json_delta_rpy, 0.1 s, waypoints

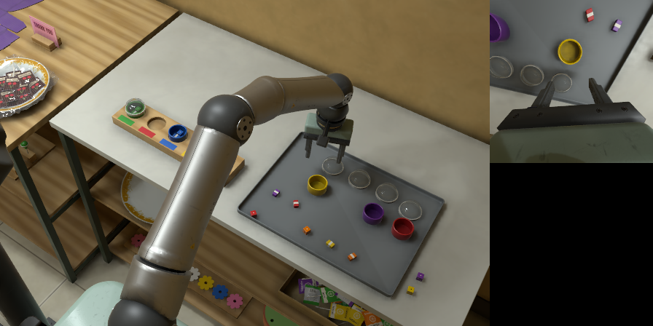R 688 -27 75, 0 0 -100, -35 94 0, 68. Base. Camera -213 -367 1181, 54 34 -77, 55 -84 1

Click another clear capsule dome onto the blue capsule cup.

{"arm": {"position": {"x": 21.6, "y": -66.1, "z": -7.1}, "rotation": {"roll": -0.4, "pitch": -0.2, "yaw": 4.3}}, "base": {"forward": 0.0, "left": 0.3, "turn_left": 0.0}}
